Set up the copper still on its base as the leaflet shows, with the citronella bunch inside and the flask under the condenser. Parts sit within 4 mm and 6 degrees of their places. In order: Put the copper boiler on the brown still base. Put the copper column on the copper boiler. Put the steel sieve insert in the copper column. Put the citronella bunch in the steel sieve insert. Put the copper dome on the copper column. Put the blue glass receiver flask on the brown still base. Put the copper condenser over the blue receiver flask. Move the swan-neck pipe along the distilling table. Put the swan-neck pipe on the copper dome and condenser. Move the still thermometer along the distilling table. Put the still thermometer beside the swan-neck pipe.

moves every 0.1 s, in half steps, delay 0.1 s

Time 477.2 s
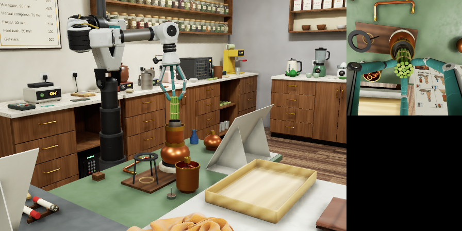C511 R496553627508600499587493548037t500476698i521510699m477513699e401487610

R497516505
R497520503
R498530502t501518495m522485492
R500540502
R501548504
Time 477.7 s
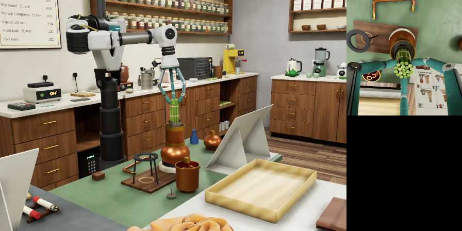C511 R496557627510599498588492548037t500476698i521510699m476513699e399490610

R499552504
R499556504
R499558504
R500554502
R498548502
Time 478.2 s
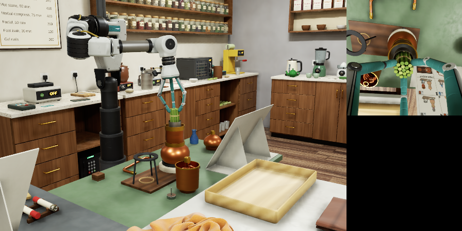C511 R496569628510599498588492548037t500476698i521510699m476513699e399495611

R499538504498500498500
R499528504
R499518504t501518495i476484490m521485492
Rt501518495
Rt501518495
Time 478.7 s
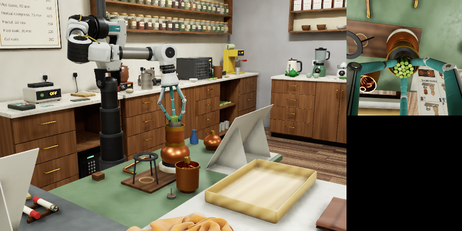C511 R496576628511599498588492548037t500475698i521510699m476513699e399498612

Rt501518495
Rt501518495
Rt501518495
Rt501509498i488492496m511493497
R500496502t500499500i500500501m500500501
Ri501500500m499500500
R500494502t500499500i501501500m499501500
R499480504t500499500i501501499m499501499
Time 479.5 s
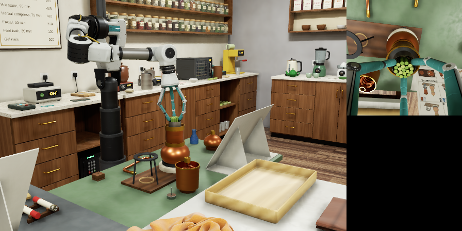C511 R496576627511599497588492548041t500473699i522511699m474514699e399498612

R499458506t500498500i502501500m498501500
R511442522500498498500t500491500i509506500m493504500e509472494
R531438551499492496500t500485500i514509500m488507500
R550450581499484496500t500482500i516511500m485509500
R565466605499480494500t500482500i516510500m484510500
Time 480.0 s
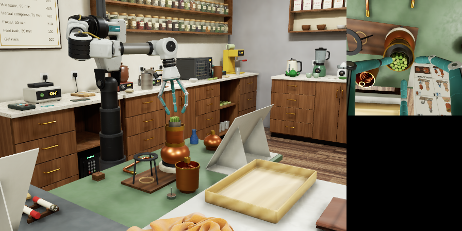C511 R500567633513599498586490551071t500458699i536520699m463520699e403494612

R572488618498478492500t500482501i516509501m485510501
R574510619498478492500t500482500i516509500m485510500
R572532618498476490500t500488500m491506500
R571550614496476491500e571532546
R568562610496478491500
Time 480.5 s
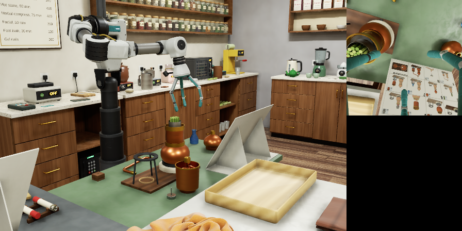C511 R515569656518598499576487564117t500435699i556532699m444533700e419498620

R566568609496478491500
R566570609496478491500
R566570609496476491500
R566572609496478491500
R566570607496478489500
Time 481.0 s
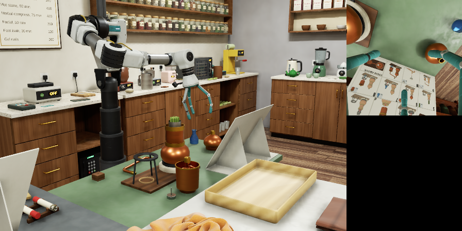C511 R529583678523597499564485575117t500434699i556532699m444533700e433507633

R566572609496478489500
R566570607496478489500e556534582
R565570605496478491500
R562566601496478491500
R554560591496480491500
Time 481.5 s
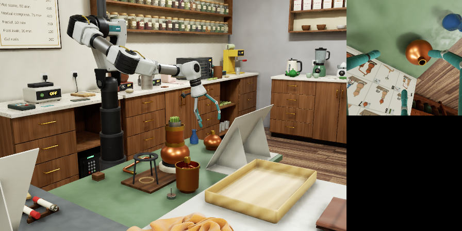C511 R543598699529596501551484585117t500434699i556532699m444533700e445514651

R544548574496484493500
R532534553499490494500
R519518531499494496500
hold
hold
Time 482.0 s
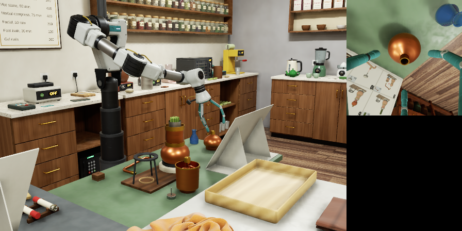C511 R549605709532595502544483588117t500434699i556532699m444533700e449517661

hold
hold
R498522502t500504500i496498500m503498500
R497546503498500498500t500509501i490494501m509494501
R497572505t500501500i499500500m501499500
R499582504t500498500
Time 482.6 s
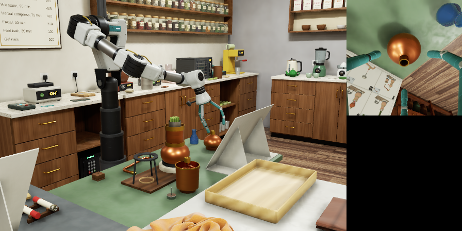C511 R549610709532595502543484589105t500440700i550529700m449529700e449520663

R498582502e498530537
R498574502i502501500
R498558502
R500542500
R500524502
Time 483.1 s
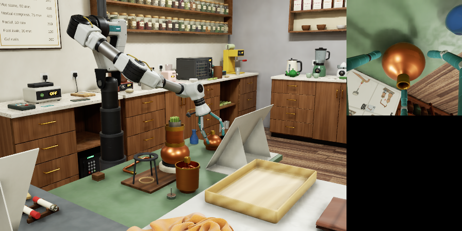C511 R549625709533594501543484589113t500437699i555532699m446531700e448526670

hold
hold
hold
hold
Rt500506500i495497500m505497500
Rt500512500i490494500m510495500
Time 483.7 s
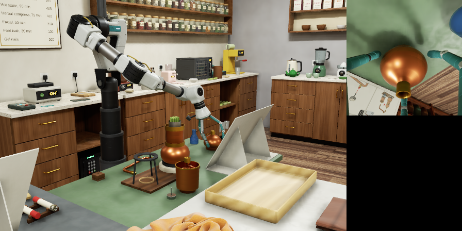C511 R549627709533594501543484589112t500438699i554531699m446531700e448526671

Rt500513500i489494500m510494500
Rt500504500i495497500m504498500
R498498502t500514499i482490498m518489498
Rt500526497i467481495m533480495
Rt500532495i460477492m540476492
Ri462477492m540476492
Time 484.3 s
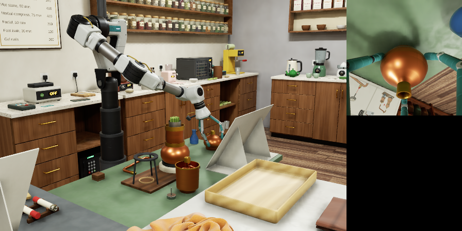C511 R549627709533594501543484589095t500446699i546528699m453528699e448526671

R498492502i462476492
R498482502
R499468504
R501454504
R499446504
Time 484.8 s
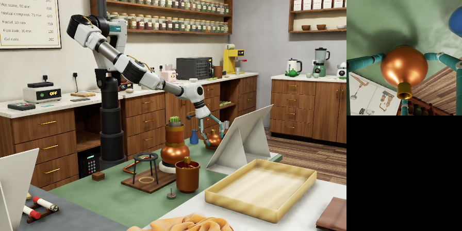C511 R549624709533594501543484589094t500447699i546528699m453528699e448525669

R498444502
R498452500
hold
hold
hold
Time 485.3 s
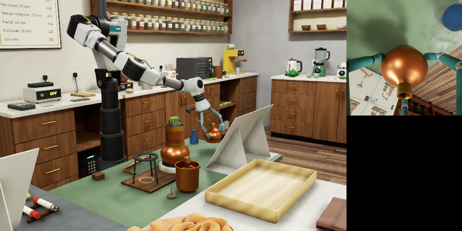C511 R549616709533594501543484589094t500447699i546528699m453528699e448522665

Rm539474492
hold
R498492500
R489478488500504500500
R478460472500508500500
R465440450500512498500e477476429
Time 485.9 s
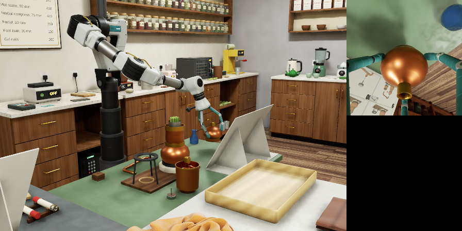C511 R548614708533594501545484588094t500447699i546528699m453528699e447522662

R456424436500514498500
R447412425500516500500
R443406422500518500500
R442404420500518500500
R444402418500520500500
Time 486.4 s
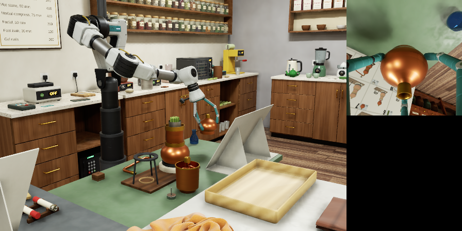C511 R538597693534594497554483582094t500447699i546528699m453528699e438515644

R444402418500520500500
R444402418498520502500
R442402420498518502500e449450431
R442402420498518502500e447448434
R444402420500518500500e444448436
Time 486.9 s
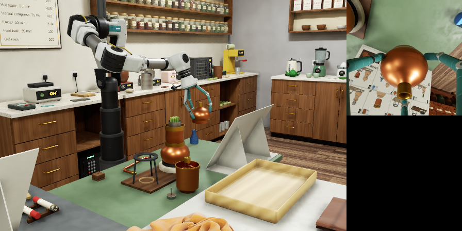C511 R527578675533594492565483574094t500447699i546528699m453528699e427507629

R442404420500520500500e440450441
R444404420500520500500
R442406418500520500500
R439416413500520500500
R435430405498522500500
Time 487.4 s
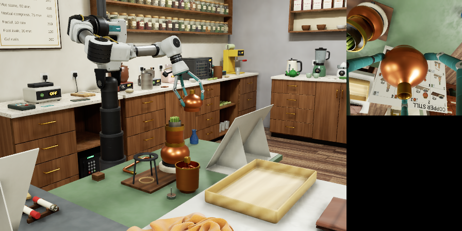C511 R515559658533594488574482565094t500447699i546528699m453528699e415497617

R429454398498522500500t500530496m538474491
R427478395498522500500
R427504399500520500500e401488468
R433522408500520498500
R445530424500516498500
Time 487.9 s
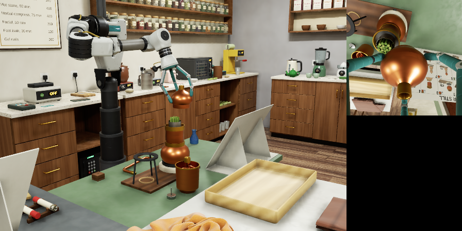C511 R501556636531594483583482553094t500447699i546528699m453528699e396494610

R457528442498512500500
R474518465498508500500
hold
hold
hold
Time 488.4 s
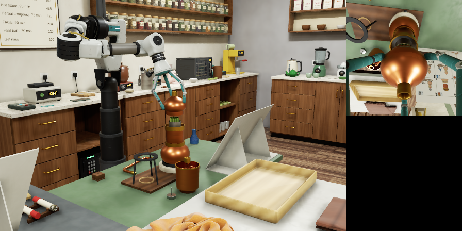C511 R496560628530594481586482548094t500447699i546528699m453528699e389495609

hold
R498504502
R498510502502500498500
R498518502
R498522502
R500534502
